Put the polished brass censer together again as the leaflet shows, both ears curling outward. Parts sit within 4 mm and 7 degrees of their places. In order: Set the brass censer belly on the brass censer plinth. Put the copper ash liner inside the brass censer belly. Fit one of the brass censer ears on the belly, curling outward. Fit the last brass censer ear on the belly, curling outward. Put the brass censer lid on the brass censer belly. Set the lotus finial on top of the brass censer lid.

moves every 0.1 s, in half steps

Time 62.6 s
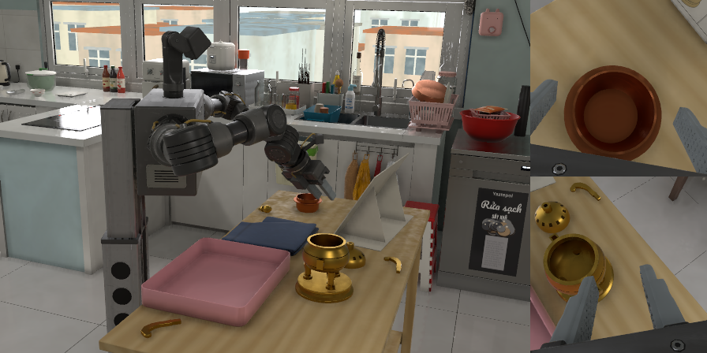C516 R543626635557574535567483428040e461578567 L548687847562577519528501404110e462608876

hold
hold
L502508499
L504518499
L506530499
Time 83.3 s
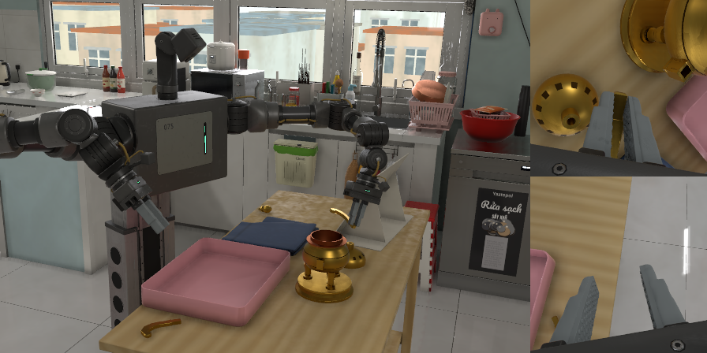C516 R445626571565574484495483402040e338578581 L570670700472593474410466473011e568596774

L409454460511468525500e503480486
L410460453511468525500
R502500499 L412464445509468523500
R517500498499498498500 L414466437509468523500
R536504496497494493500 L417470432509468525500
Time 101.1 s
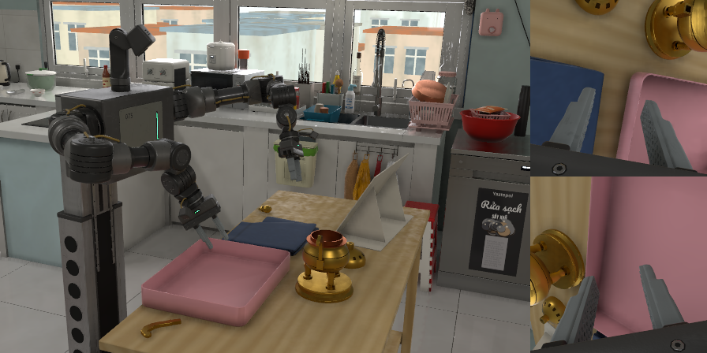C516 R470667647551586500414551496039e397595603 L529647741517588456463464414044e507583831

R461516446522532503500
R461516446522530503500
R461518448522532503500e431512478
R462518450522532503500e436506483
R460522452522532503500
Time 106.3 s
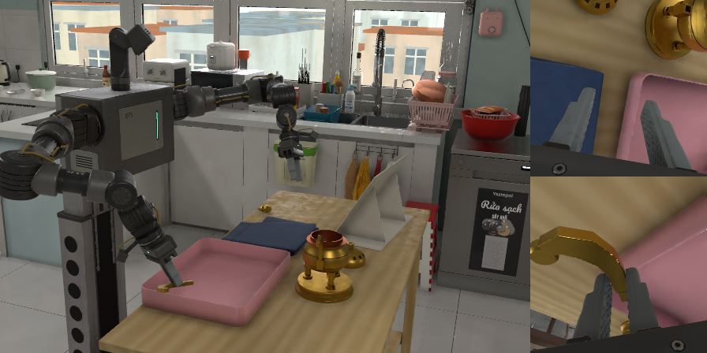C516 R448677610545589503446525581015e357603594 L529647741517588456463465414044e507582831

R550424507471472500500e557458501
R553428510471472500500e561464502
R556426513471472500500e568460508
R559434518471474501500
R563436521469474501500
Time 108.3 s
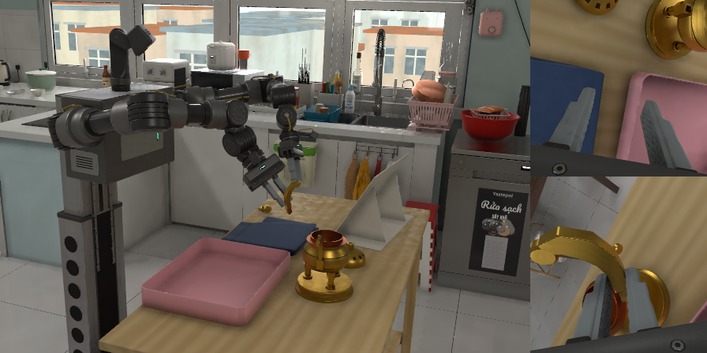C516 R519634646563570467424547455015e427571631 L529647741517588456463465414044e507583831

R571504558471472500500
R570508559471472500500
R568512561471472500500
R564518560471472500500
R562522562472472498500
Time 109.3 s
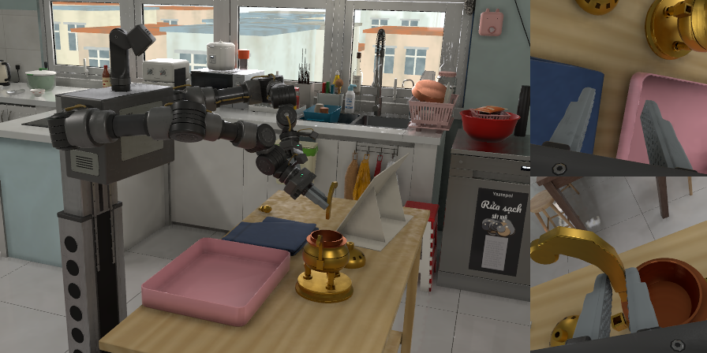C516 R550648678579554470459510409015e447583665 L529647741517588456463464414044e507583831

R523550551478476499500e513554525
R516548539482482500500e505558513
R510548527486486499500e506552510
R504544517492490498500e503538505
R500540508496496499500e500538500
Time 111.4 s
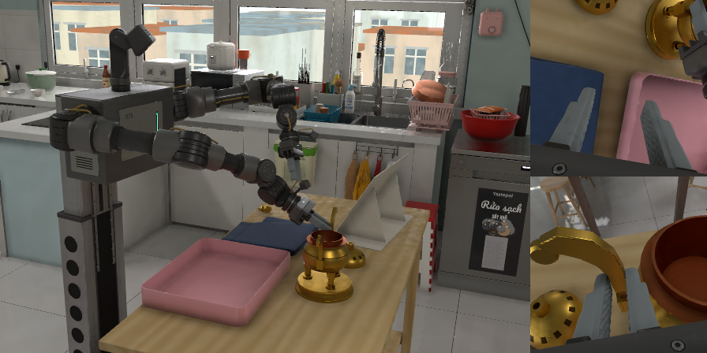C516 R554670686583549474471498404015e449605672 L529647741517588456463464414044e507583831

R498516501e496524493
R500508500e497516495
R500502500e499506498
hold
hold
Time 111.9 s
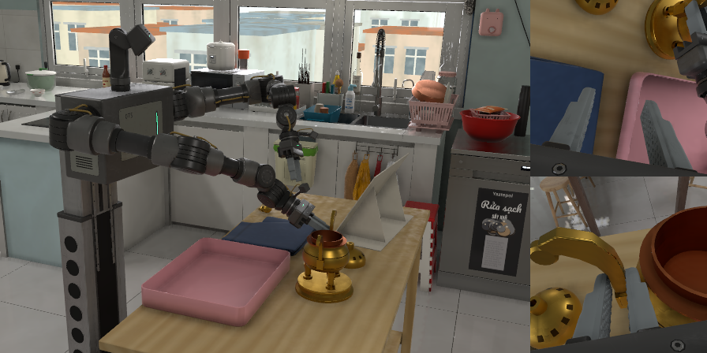C516 R554672686583549474471498404015e448609671 L529647741517588456463464414044e507583831

hold
R500504500500498500510
R500504500500498500505
hold
hold
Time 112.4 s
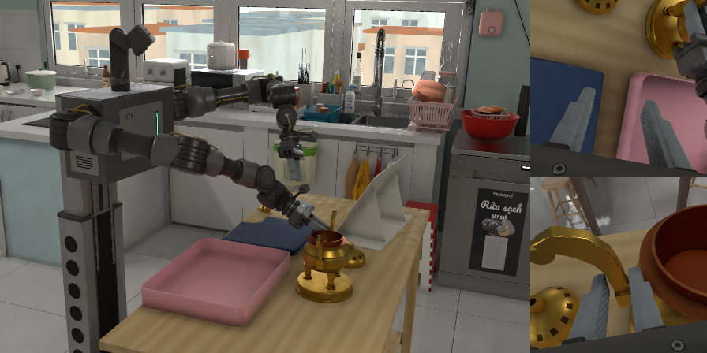C516 R554673686584549475472498404020e448609670 L529647741517588456463464414044e507583831

hold
R493498503
R485496505
R474496506
R465494510500500500524
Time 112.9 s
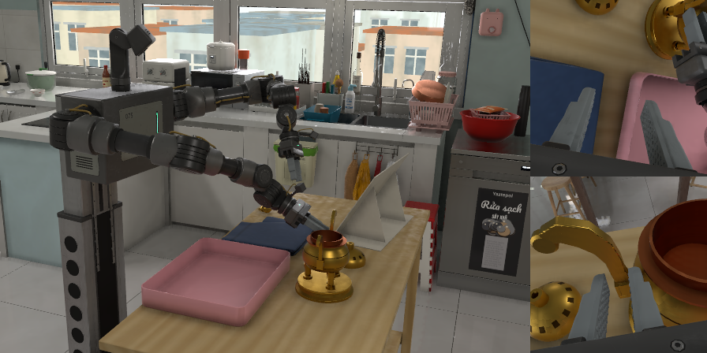C516 R550672688584549475472498404020e448608668 L529647741517588456463464414044e507583831

R454476514
R447456516
R452448513
R462452512
R480470506
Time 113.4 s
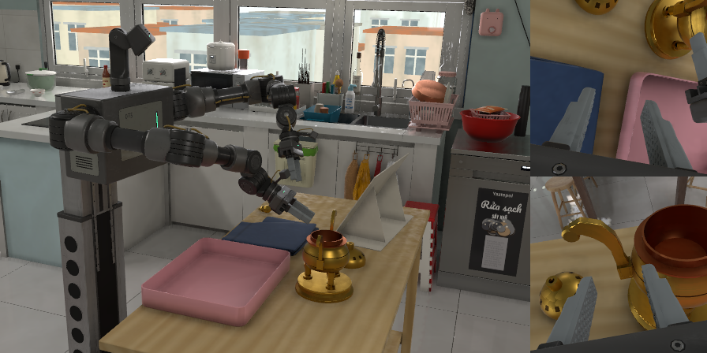C516 R538662691584549475472498404044e446601659 L529647741517588456463464414044e507583831

hold
hold
hold
R485500492 L512508494501500496508
R469498483 L526520485502500490500
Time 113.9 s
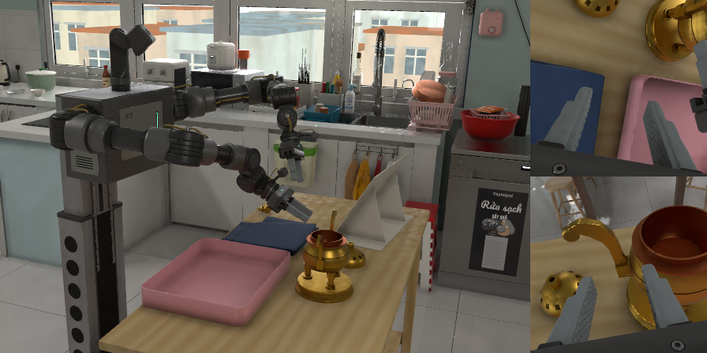C516 R536661690583549475472498404044e446600658 L531648740518588457463465414053e508583830

R446496467 L549538474504500482500
R428496455 L568552464504500474500e514524458
R414498445 L581562459505500470500e514528448
R406498443e458500425 L586564456505500468500
R404502443e458502426 L588564459505500468500
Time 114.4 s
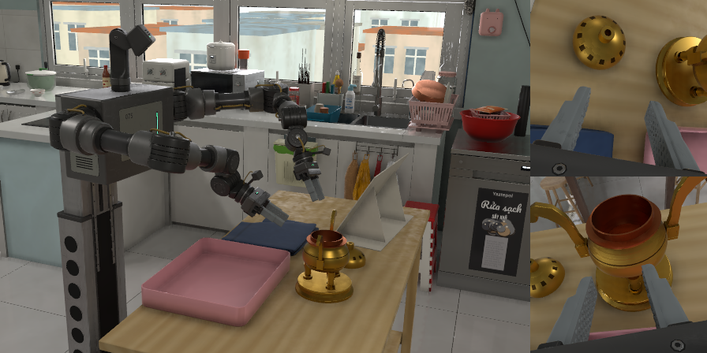C516 R516661678584549475472498404044e438600640 L550663731538584460456479413052e511590818

R404502443e454504432 L585566460506500466500
R402506442e451510435 L583572462506498466500
R405508441e449512437 L578574463506500466500
R410512444e451512446 L567568468505500470500
R417514450 L555562476504500474500
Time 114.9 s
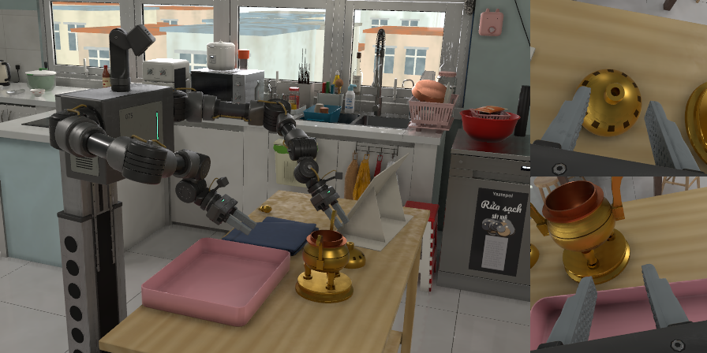C516 R491662664584549475472498404044e425601624 L570681721559573465452496412052e512603803

R437512463 L537542484500500482500
R459508474 L520526492501500488500
R480504487 L509512496
hold
L500500500
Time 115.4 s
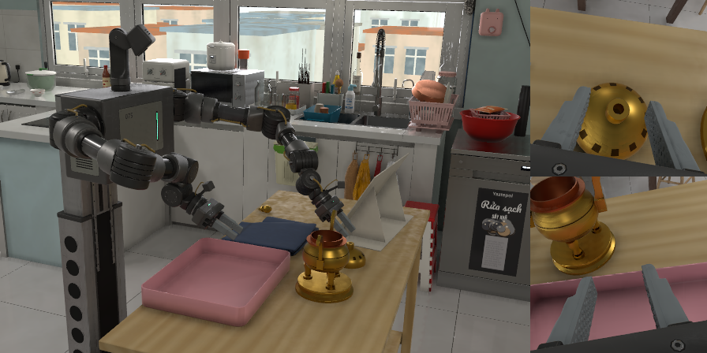C516 R484664659584549475472498404044e419603618 L574686720564569465452500412052e512609798

hold
L500500500
L500508498
L499518494499500498500
L502528492
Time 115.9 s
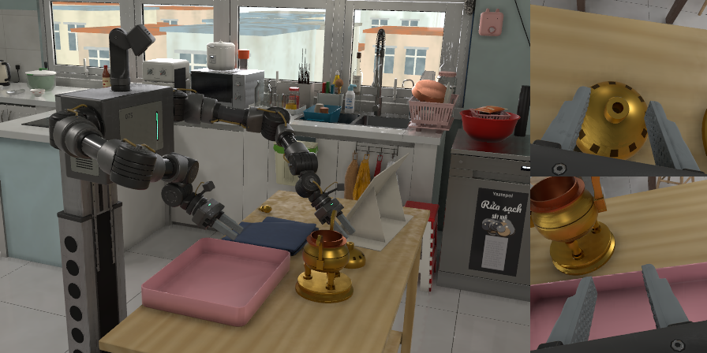C516 R484664659583549475472498404044e419603618 L574688719564568465452500412052e511610797

L506534491
L508532494
L505528497
L503516497
L500510498
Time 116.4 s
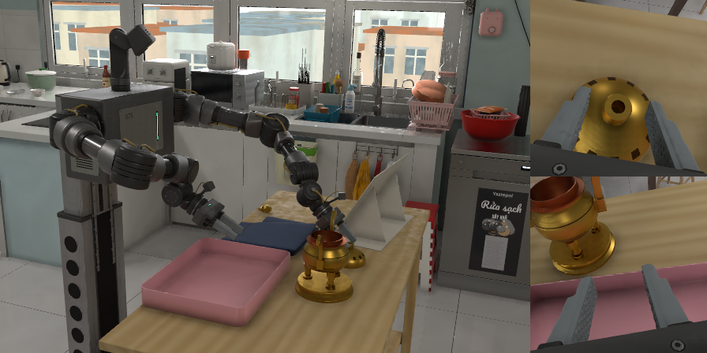C516 R484664659583549475472498404044e419603618 L575695717564568465452500412052e510615793

L502504500
hold
L500500500
L500500500500498500460
L500500500500498500460
L498500500500500500460
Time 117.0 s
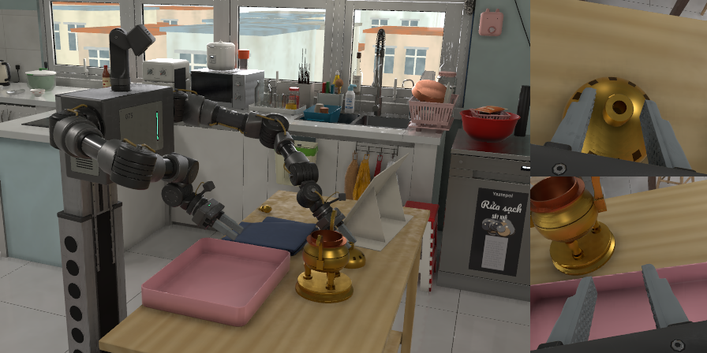C516 R484664659583549475472498404044e419603618 L576696717565568465453500412036e510616793

L498500500500500500464
hold
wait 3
L500492500
L500484500
L500468500
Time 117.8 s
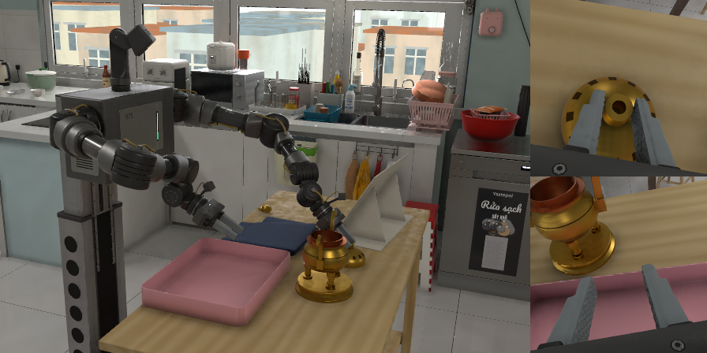C516 R484664659583549475472498404044e419603618 L575695717565568466453500412027e510615793

L493456503
L480440506500502500500
L467432509500504500500
L450426511498506500500
R498500500 L434424511498506500500e506448546
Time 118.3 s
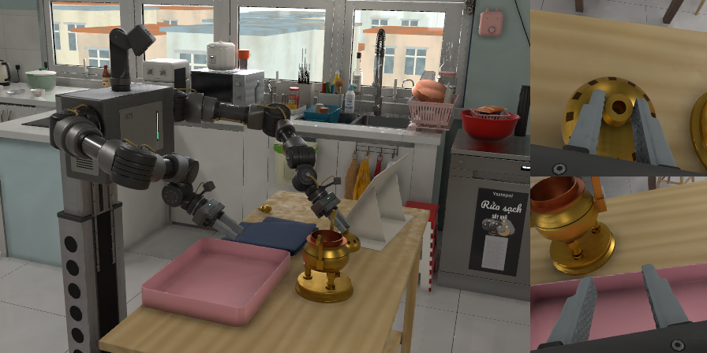C516 R484664659583549475472498404044e419603618 L569680719564568464451500413027e512606801

L424420509500508500500e505444540
L419418504500508500500e501444529
L418420498500508500500
L420422490500506500500
L421426480500506500500
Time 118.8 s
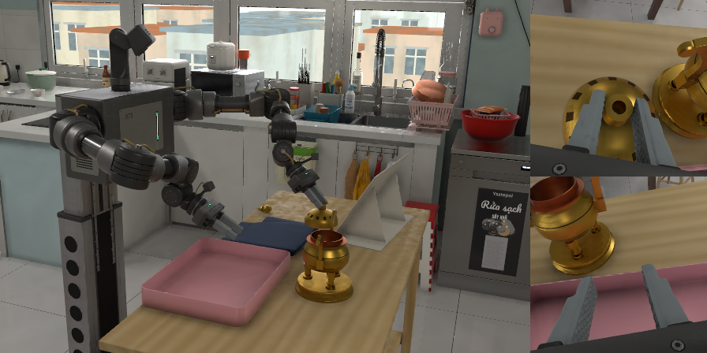C516 R484664659583549475472498404044e418603618 L549660720561568460445500416027e512592807

L422426465500508498500
L425432450500508498500
L435436436500506500500e490448430
L447446420500506500500e485452414
L466456408500508500500e483464416
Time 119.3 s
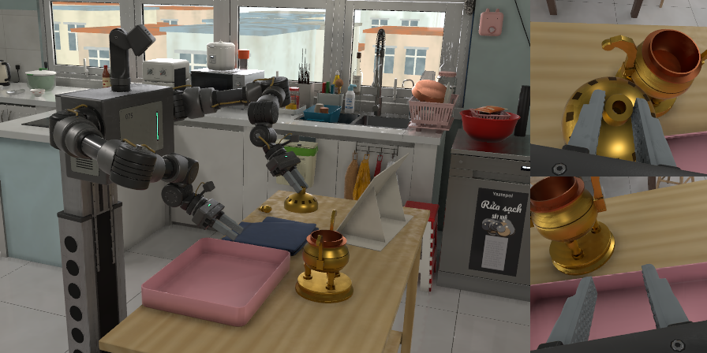C516 R484664659583549475472498404044e419603618 L531644706559568456440500420027e510579792

L488468401500508500500e482484418
L509478397498508500500e482494426
L529488402498506500500e483508430
L546494410498506500500e484512437
L556498419500508500500
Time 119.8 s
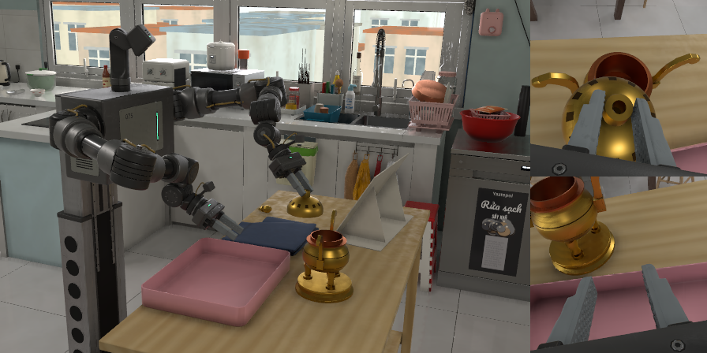C516 R484664659583549475472498404044e419603618 L535640680555569453435500424027e506579773

L559498430499508498500
L551502446499506498500
L544506459
L531514474498502500500
L520524486
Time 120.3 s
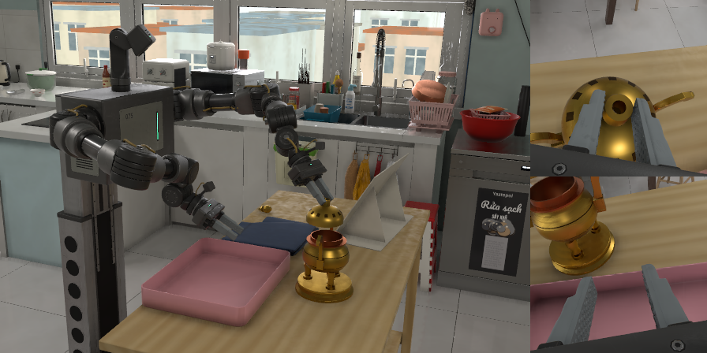C516 R484664659583549475472498404044e419603618 L548641667553568450432500427027e502583762

L509532496
L504530501
L500524502
L498514501
L498506501
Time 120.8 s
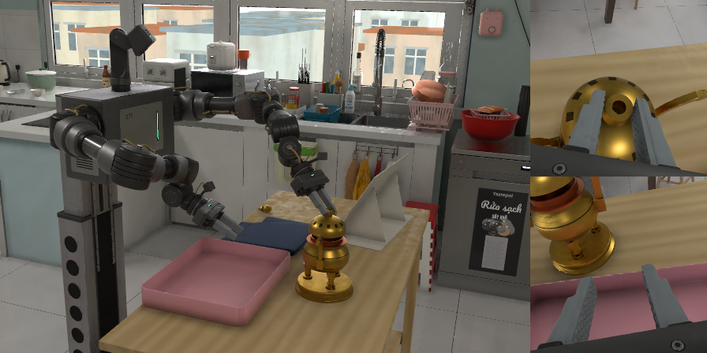C516 R484664659583549475472498404044e419603618 L549649666553568450432500427027e502588761

hold
hold
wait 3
L498494501
hold
hold
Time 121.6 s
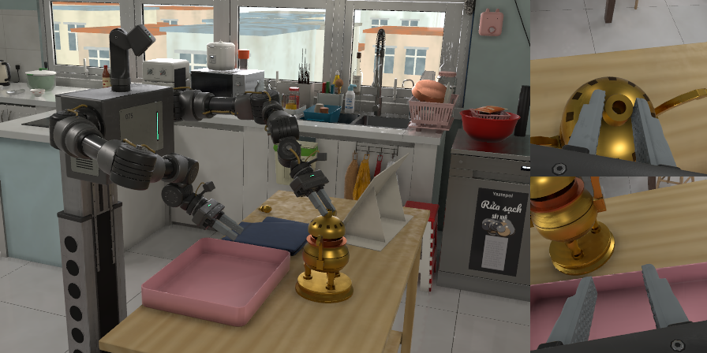C516 R484664659583549475472498404044e419603618 L549649666553568450432500427027e502588761

hold
L500500500500500498500
L500504500
L500506500
L500506500
L498508500
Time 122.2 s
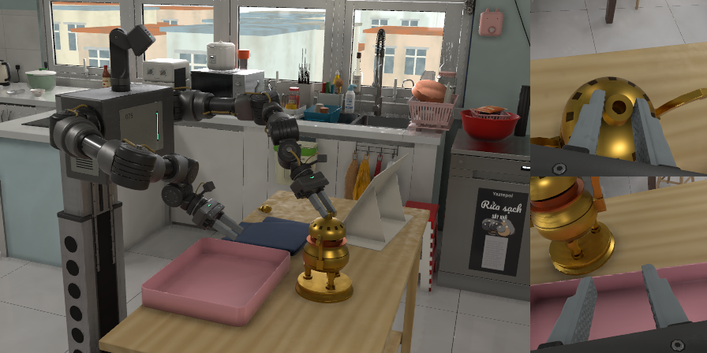C516 R484664659583549475472498404044e419603618 L550650666554568450432500427027e502589761

L498512501
L498516501
L500516502
L500512500
L498506500
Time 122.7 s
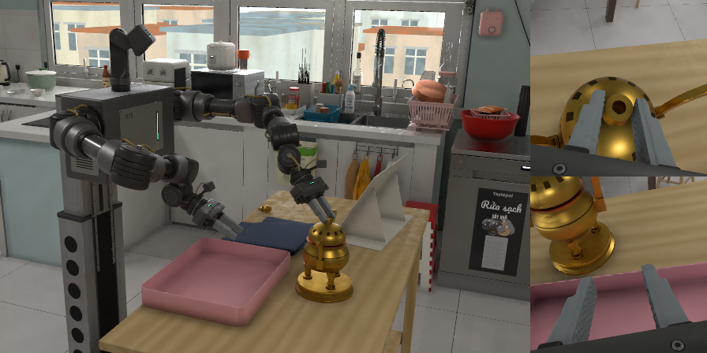C516 R484664659583549475472498404044e419603618 L550655666554568450432500427027e502592760

hold
L498500501
hold
hold
L500500500500500500519
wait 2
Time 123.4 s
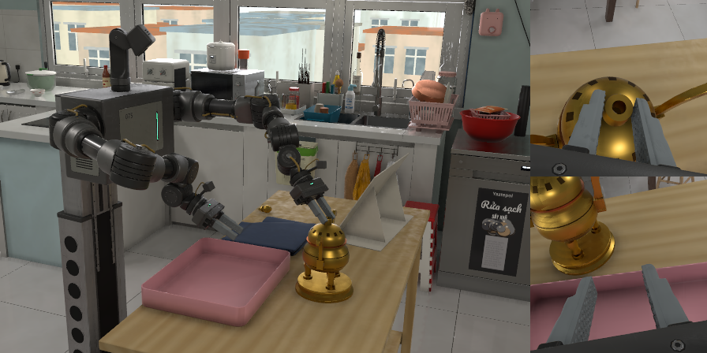C516 R484664659583549475472498404044e419603618 L549655666554568450432500427027e502592760

hold
hold
hold
L500494502
L500482502
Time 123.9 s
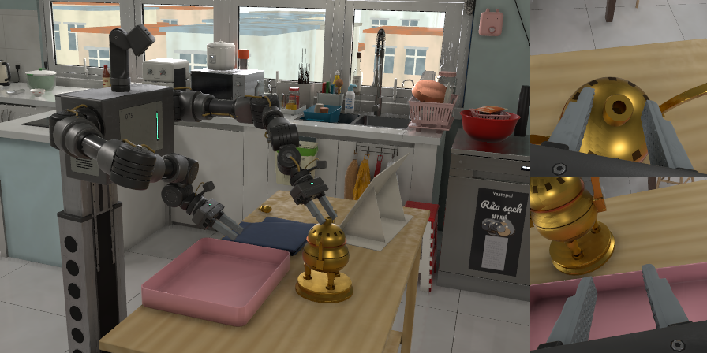C516 R484664659583549475472498404044e419603618 L549654666554568450432500427046e502592760

L498462501
L495442503
L492434506
L491438510
L492458508
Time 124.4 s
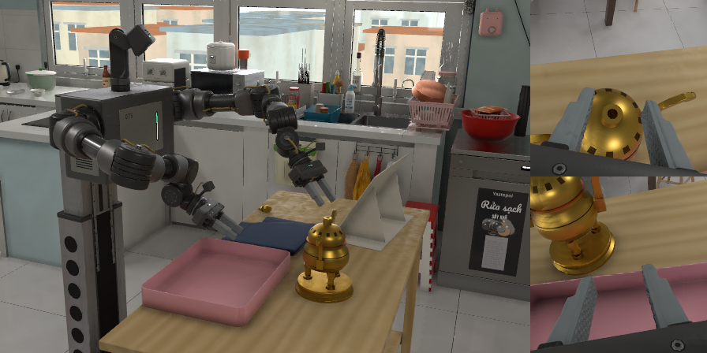C516 R484664659583549475472498404044e419603618 L548640667554568450432500427046e502584763

L495478503
hold
hold
hold
hold
L502506517501500502516
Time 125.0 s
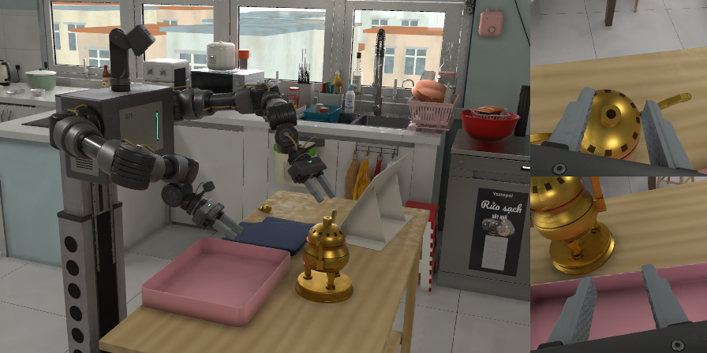C516 R484664659583549475472498404044e419603618 L547639667554568450432500427046e502582763

L508512535505500505500
L514520563508500508500
L515528588510498511500
L514532606511498515500e526494574
L512534609513498515500
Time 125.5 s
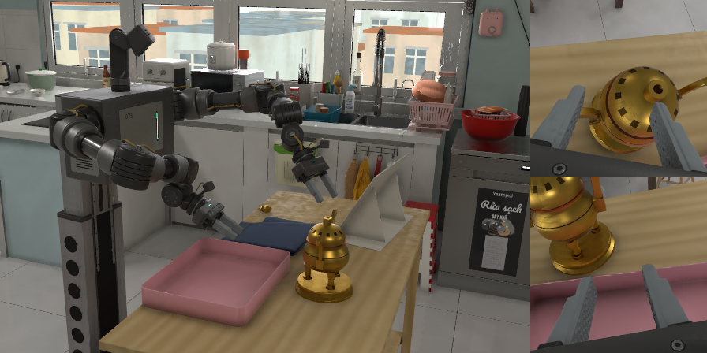C516 R484664659583549475472498404044e419603618 L550644685548575455432500426062e507582776

L507532612513498515500
L500534613513498515500
L499534613513498515500
L496534614514498518500
L494532614514498518500
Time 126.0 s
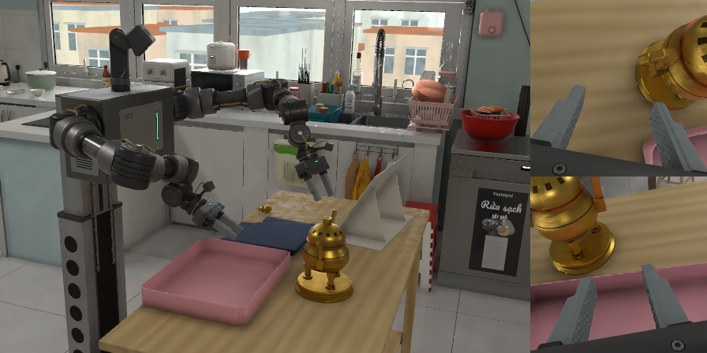C516 R484664659583549475472498404044e419603618 L550653714538586465434499425062e511583797

L492532615513496515500
L488534614513496515500
L484534613515498516500
L482532611515498516500
L481532610513498515500e490502568
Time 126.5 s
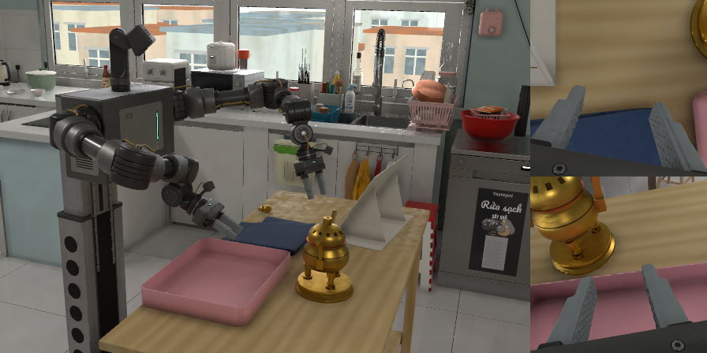C516 R484664659583549475472498404044e419603618 L547662744526594477436499423062e511585817

L476534612512498517500
L474534611512498517500
L472536611513498515500
L473536609513498515500
L469536608515498516500
